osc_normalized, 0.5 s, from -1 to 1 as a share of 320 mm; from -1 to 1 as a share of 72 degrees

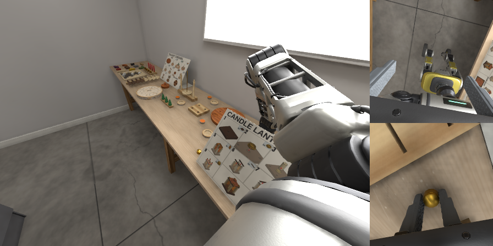R 235 -586 834, 0 0 -100, 26 97 0, 25. L 305 152 1414, 0 0 -100, 0 -100 0, 110. Base. Head -35 40. Camera 110 -49 1370, 63 -44 -64, -57 -82 0

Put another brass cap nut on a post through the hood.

[-0.001, 0.000, 0.086, 0.000, 0.000, 0.072, 0.69, 0.000, 0.000, 0.000, 0.000, 0.000, 0.000, -1.00, 0.000, 0.000, 0.000, 0.000, 0.000]
